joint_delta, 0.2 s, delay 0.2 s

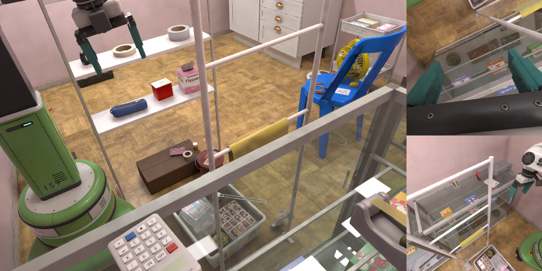R joints -132 96 76 124 -95 -96 20, 441 335 1202, 3 14 -99, 22 97 14, 94. Torso joints 529. Camera 1073 216 1453, -70 34 -63, 50 86 -9

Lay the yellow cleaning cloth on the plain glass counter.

R417429530468648569785460
